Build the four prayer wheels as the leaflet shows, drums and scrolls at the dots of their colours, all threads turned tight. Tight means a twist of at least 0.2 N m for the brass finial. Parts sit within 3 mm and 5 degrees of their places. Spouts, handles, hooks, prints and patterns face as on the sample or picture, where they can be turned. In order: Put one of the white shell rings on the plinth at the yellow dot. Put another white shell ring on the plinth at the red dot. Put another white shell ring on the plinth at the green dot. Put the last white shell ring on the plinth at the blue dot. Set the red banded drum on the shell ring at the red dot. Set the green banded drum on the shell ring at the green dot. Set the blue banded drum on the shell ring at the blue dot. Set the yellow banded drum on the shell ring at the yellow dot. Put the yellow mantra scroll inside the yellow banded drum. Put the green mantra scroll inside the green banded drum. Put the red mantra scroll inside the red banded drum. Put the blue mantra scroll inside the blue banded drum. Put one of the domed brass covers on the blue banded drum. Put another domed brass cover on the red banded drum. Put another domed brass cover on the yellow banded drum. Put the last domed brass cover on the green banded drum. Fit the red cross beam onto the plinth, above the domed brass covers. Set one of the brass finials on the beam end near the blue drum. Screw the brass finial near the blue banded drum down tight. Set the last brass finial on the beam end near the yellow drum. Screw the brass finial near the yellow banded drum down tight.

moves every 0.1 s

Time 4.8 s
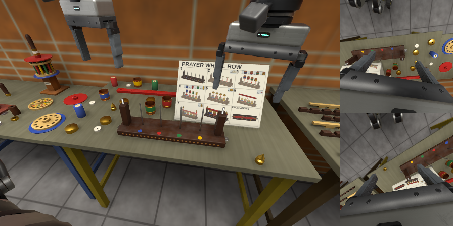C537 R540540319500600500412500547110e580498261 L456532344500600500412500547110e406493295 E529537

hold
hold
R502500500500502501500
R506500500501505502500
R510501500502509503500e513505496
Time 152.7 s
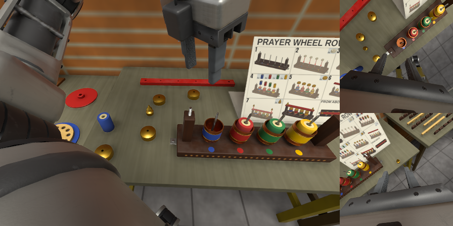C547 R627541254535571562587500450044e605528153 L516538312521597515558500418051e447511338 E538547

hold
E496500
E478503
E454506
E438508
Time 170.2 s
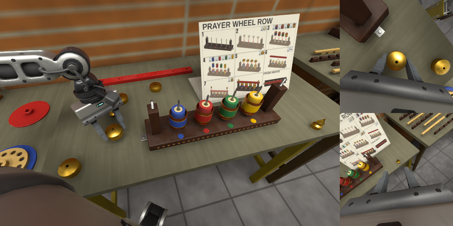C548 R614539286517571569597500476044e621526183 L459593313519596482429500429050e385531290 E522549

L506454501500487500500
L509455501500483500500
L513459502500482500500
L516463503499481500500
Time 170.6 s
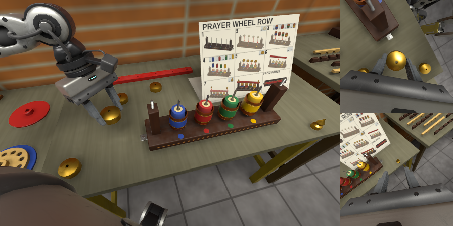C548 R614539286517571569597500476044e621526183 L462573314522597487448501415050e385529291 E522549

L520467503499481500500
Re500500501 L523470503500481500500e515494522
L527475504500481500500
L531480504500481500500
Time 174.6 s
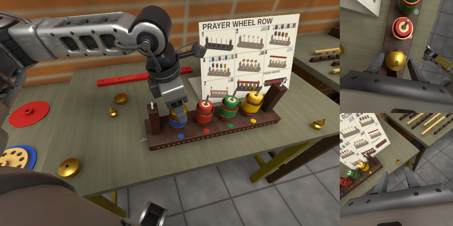C548 R614539286517571569597500476044e621526183 L507576319526597506523499403065e422531323 E522549

L500486501
L500481502
L497479503
L489480502500504500500
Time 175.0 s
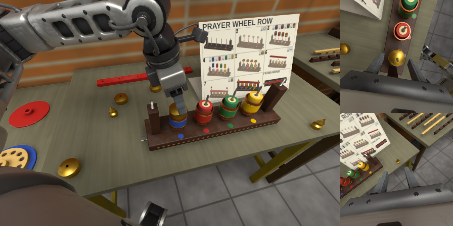C548 R614539286517571569597500476044e621526183 L506568320526596505522500403065e422528323 E522549

L480483500500509499500
L473487496500514498500
L469491493500517498500
L470495491500518498500
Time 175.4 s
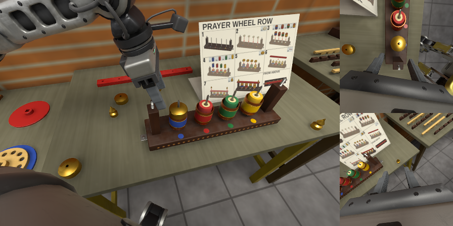C548 R614539286517571569597500476044e621526183 L494562318529596500501500400065e410527317 E522549

L472497490500519498500
L474499490500519498500
L475500490499519498503
L476501490499519498500
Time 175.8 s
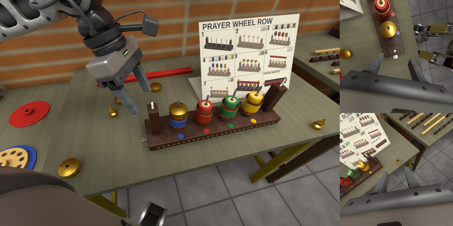C548 R614539286517571569597500476044e621526183 L482562314531595491472500404068e398528307 E522549

L477501490499519497500
L477502490499519498500
L477503490499519498500
L478503490499519498500
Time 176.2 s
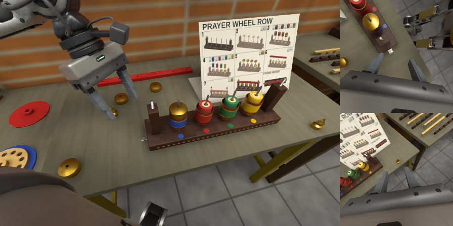C548 R614539286517571569597500476044e621526183 L472563309531593480446500416068e390529298 E522549

L478504489499519498500
L478505489498519498500
L478506489498519499500
L478507489498519499500
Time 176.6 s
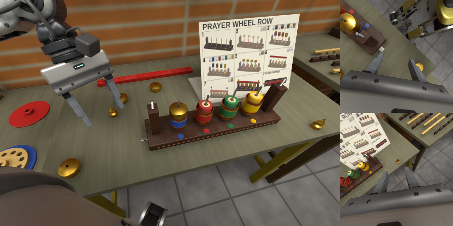C548 R614539286517571569597500476044e621526183 L463565305526592470424500435068e385528291 E522549

L478507489498519499503
L478508489498519499500
L478509489498519499500
L478510488497519499500
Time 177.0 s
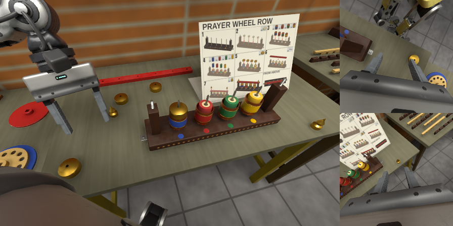C548 R614539286517571569597500476044e621526183 L453569300518590460409500459071e382527285 E522549

L478511488497519499500
L478513488498519500500
L478515488498519500500
L478518487497518500500
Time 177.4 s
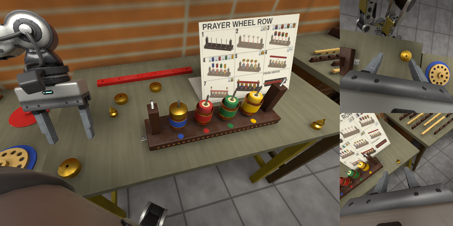C548 R614539286517571569597500476044e621526183 L443575294506588453401500487071e380526280 E522549

L478520486497518500500e495501490
L479523485498517500500
L481525486499515500500
L486520489499509500500
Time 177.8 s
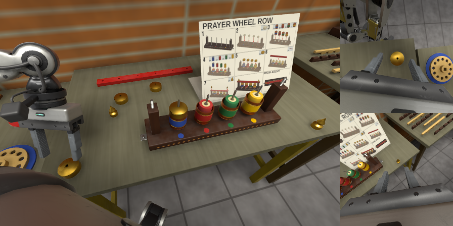C548 R614538286517571569597500476044e622526183 L434585288495587450401500511071e378525276 E522549

L492514494
L497508497
L499504499
hold
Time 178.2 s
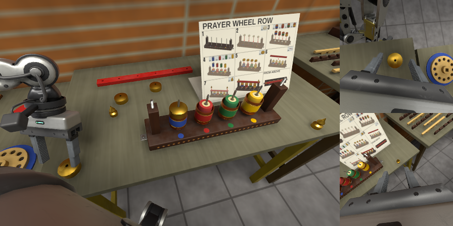C548 R614538286517571569597500476044e622526183 L433588287494587450401500511071e378524274 E522549

hold
L500500500
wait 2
L500504500
L500509500
L500516500
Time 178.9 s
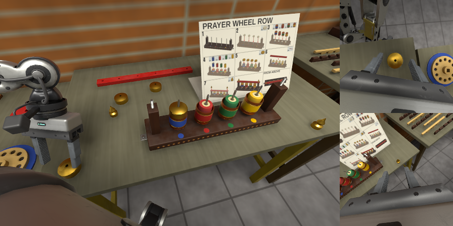C548 R614538286517571569597500476044e621526183 L433590287495586450401500511071e378525274 E522549

L500520500
L500518500
L500512500
L500508500
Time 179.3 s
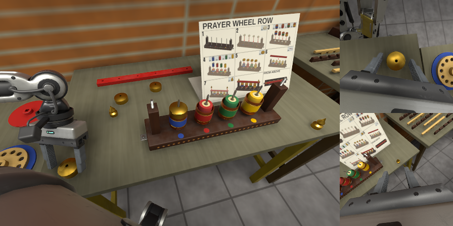C548 R614538286517571569597500476044e622526183 L433597286495586450401500511071e379525277 E522549

L500506500
hold
L500501500
L500500500500500500496
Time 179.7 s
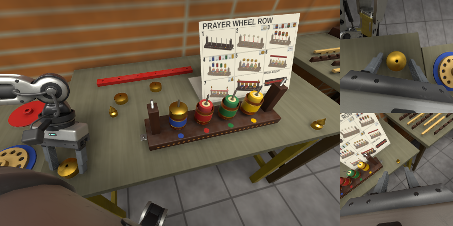C548 R614538286517571569597500476044e621526183 L433599286494587450401500511071e379526277 E522549

hold
L500500500500500500496
hold
L500500500500500500496
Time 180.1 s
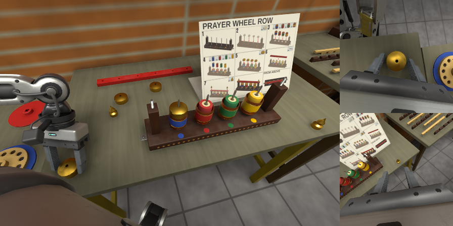C548 R614538286517571569597500476044e621526183 L433599286494587450401500511063e379526277 E522549

hold
L500500500500500500496
hold
L500500500500500500496
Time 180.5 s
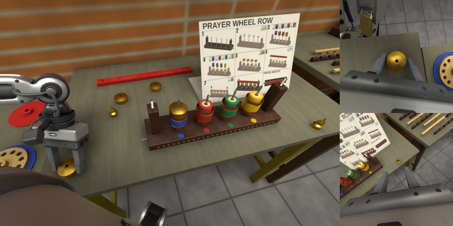C548 R614538286517571569597500476044e621526183 L433599286494587450401500511055e379526277 E522549

hold
L500500500500500500496
hold
L500500500500500500496
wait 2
L500493500
L500485500
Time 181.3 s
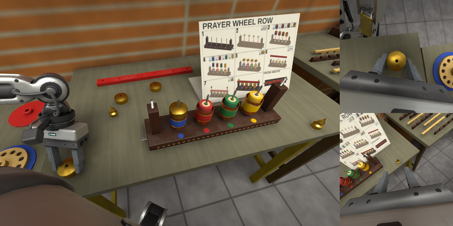C548 R614538286517571569597500476044e622526183 L433598286494587450401500511051e379526277 E522549

L503473501500498500500
L508463503500495500500
L515460505500489500500
L521462507499484500500
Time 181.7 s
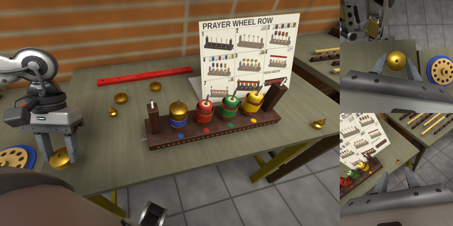C548 R614538286517571569597500476044e621526184 L436583288499587451400500502051e378524275 E522549

L525467508499482500500
L527473509499482500500
L528477510500482500500
L529480510500481499500
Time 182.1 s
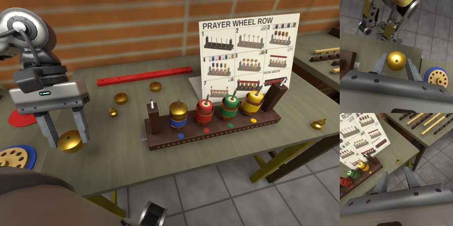C548 R614538286517571569597500476044e621526183 L448571292512587452403500476051e380526280 E522549

L528482510500481499500
L528484510500482500500
L528486511500482500500
L528487511500482499500
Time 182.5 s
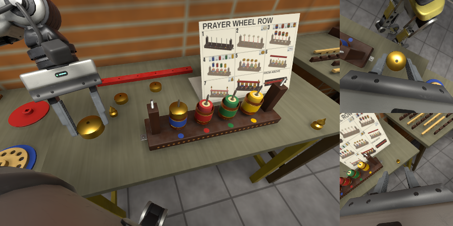C548 R614538286517571569597500476044e622526183 L460564296525587457414500450051e383528287 E522549

L527488510500482499500
L527489511500482500500e508499515
Re499497498 L527491511500482500500e509497515
L527492511500482500500e510499515
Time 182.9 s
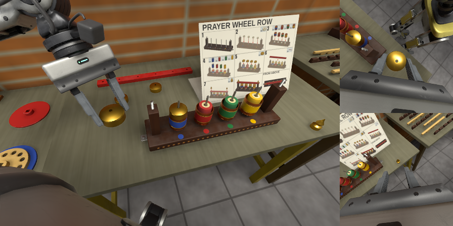C548 R614539286517571569597500476044e621526183 L472560301536587465430500428051e387528294 E522549

L527492511500481500500e511501517
Re500501500 L528492512500481500500e512499516
L528493512500482499500
L528494512500482499500
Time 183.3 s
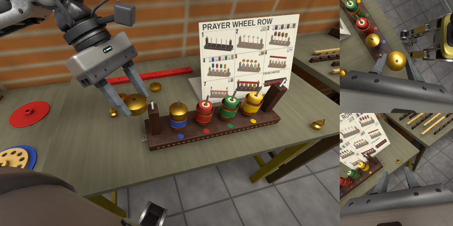C548 R614539286517571569597500476044e621526183 L484556306544587476453500412051e393528302 E522549

L528495513500482500500
L529495513500482500500
L530496513500482500500
L531497513500481500500
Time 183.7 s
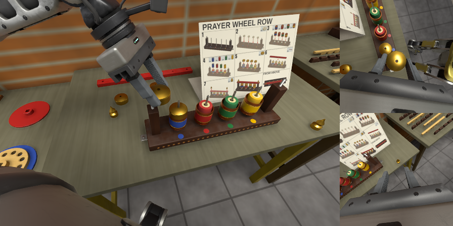C548 R614539286517571569597500476044e621526183 L497554311549587489479500402051e402527311 E522549

L532498514500481500500
L533499515500482499500e528491518
L535502516500482499500e532492518
L537505516501482500500e536496519
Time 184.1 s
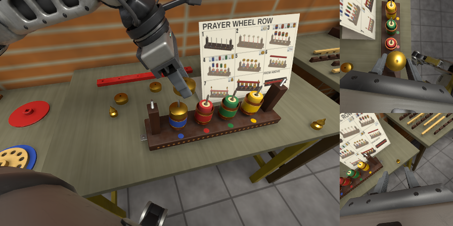C548 R614539286517571569597500476044e621526183 L512554318550587503506499400051e415524320 E522549

L536510515500485500500e535497516
L533514513500489500500e532502513
L522513509500494500500e522505508
L512510505e511502503
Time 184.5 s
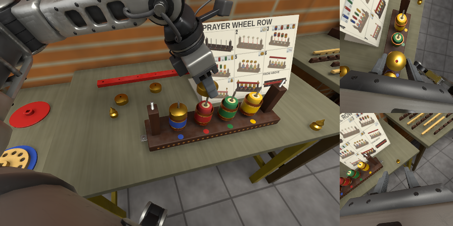C548 R614540286517571569597500476044e621526183 L526559323548587511523500403051e429525325 E522549

Re500502501 L505506503e504502501
L502502501
hold
hold
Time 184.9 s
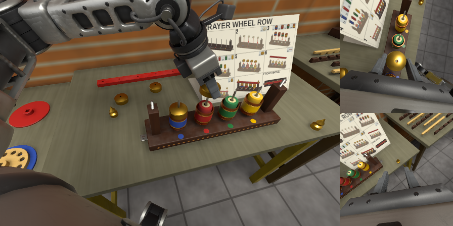C548 R614539286517571569597500476044e621526183 L527561324548587511523500403051e430525326 E522549

L500500500
L500500500
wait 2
L500503500
L500506500500500499500
L500508500
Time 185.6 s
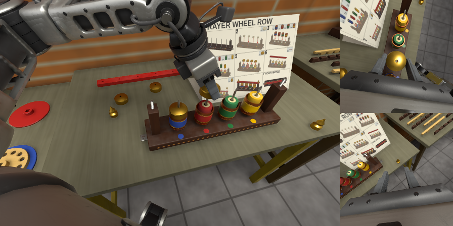C548 R614539286517571569597500476044e621526183 L527562324549587511523500403051e430526326 E522549

L500509500
L500510500
L500511500
L500516500
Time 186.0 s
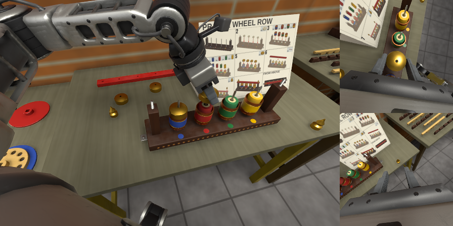C548 R614539286517571569597500476044e621526183 L528566324549586511523499403051e429528325 E522549

L500521500
L500519500
L500515500
L500510500
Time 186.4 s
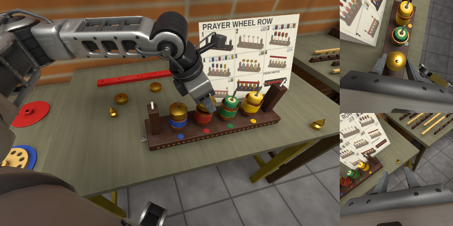C548 R614539286517571569597500476044e621526183 L528574324549586511523499403051e429532325 E522549

L499506500
L499503500
hold
hold
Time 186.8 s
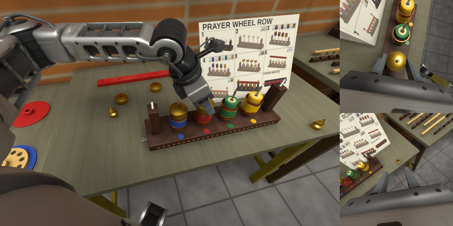C548 R614539286517571569597500476044e621526183 L527576324549586511523499403051e429533325 E522549

L500500500500500500514
hold
hold
hold
L500499500
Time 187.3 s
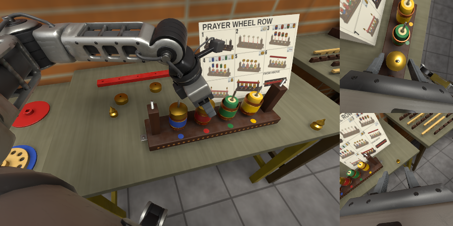C548 R614539286517571569597500476044e621526183 L527576324549586511523499403065e429533325 E522549

L500494500
L500486500
L498475502
L495469507
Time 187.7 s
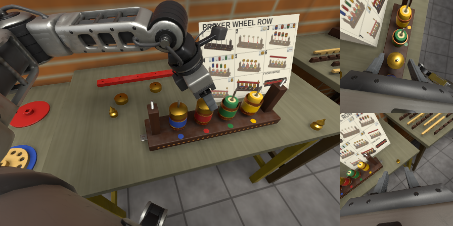C548 R614539286517571569597500476044e621526183 L527568325549586511523499403065e429530325 E522549

L486476517
L477487527500500500503
L471499535
L469510538500500501500e475503490
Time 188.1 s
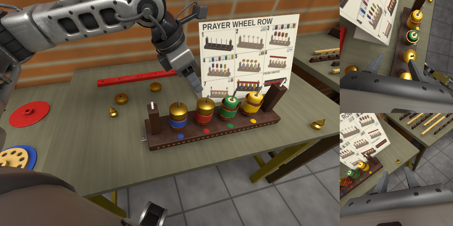C548 R614539286517571569597500476044e621526183 L517564337549586511523499403068e420529322 E522549

L468517539
L469520538
L469522537
L470524537500500500503
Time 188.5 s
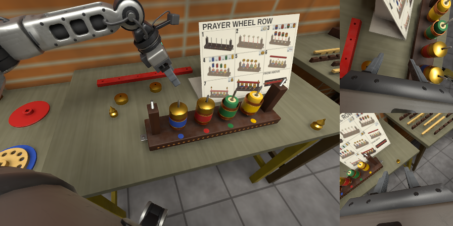C548 R614539286517571569597500476044e621526183 L503573354549587511523499403071e412532318 E522549

L470525536
L471526535
L473525532
L476523528
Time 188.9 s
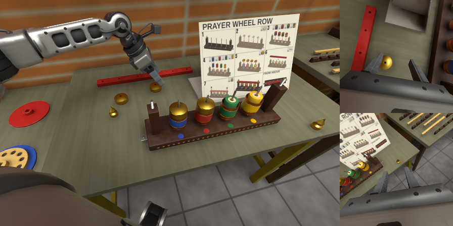C548 R614539286517571569597500476044e621526183 L491584369549587511523499403071e409536316 E522549

L483517520
L491510511
L496505505501500501500
L498502502
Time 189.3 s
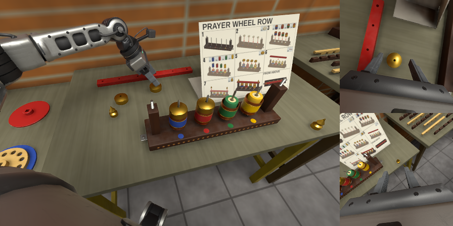C548 R614539286517571569597500476044e621526183 L487588374548587511523500403071e410538316 E522549

L499501501
hold
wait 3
L500504500
L501510501
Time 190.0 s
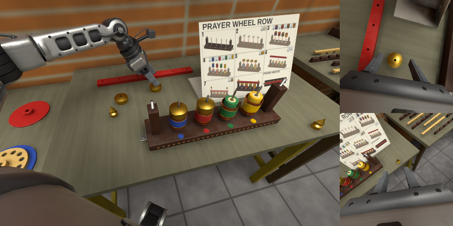C548 R614539286517571569597500476044e621526183 L487589374548587512523500403071e410538316 E522549

L501517501
L500520501500500499500
L500517500
L500512500
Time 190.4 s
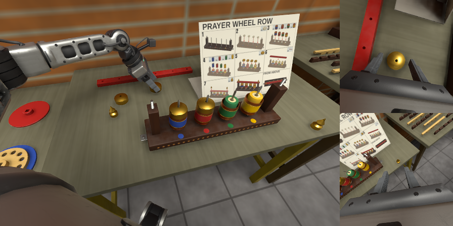C548 R614539286517571569597500476044e621526183 L487596374549586511523500403071e410541316 E522549

L500509500
L500507500
hold
hold
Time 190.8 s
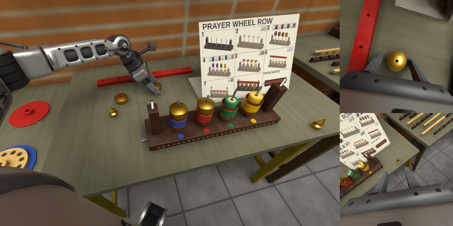C548 R614539286517571569597500476044e621526183 L487599374549586511523500403071e411542316 E522549

L500500500500500500496
hold
L500500500500500500496
hold
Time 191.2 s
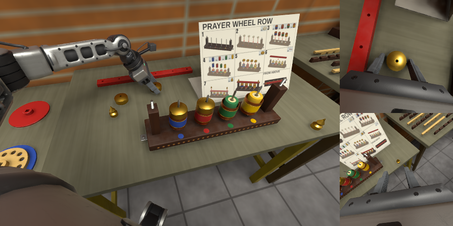C548 R614539286517571569597500476044e621526183 L487599374549586511523500403063e411542316 E522549

L500500500500500500496
hold
L500500500500500500496
hold
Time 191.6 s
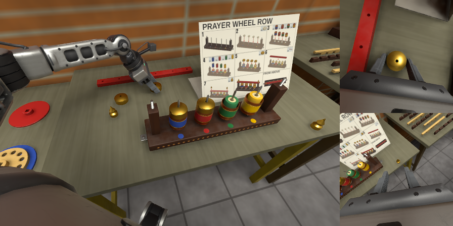C548 R614539286517571569597500476044e621526183 L487599374549586511523500403055e411542316 E522549

L500499500500500500496
hold
L500500500500500500496
L500500500
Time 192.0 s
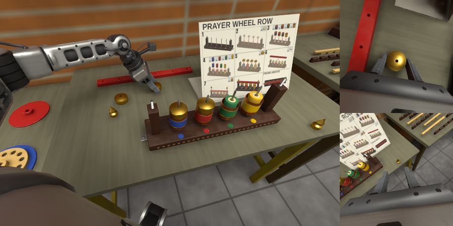C548 R614539286517571569597500476044e621526183 L487599374549586511523500403051e411542316 E522549

L500500500500500500496
hold
L500500500500500500505
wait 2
L500493500
L501486499
L508477496e500489502
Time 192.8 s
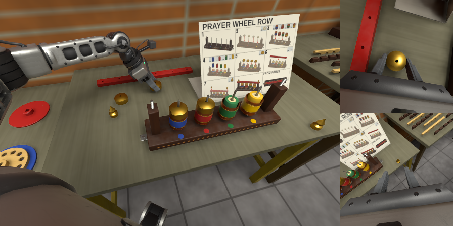C548 R614539286517571569597500476044e621526183 L487596374549586511523500403051e410541316 E522549

L517472492e503487504
L527469487
L535469483
L539470481
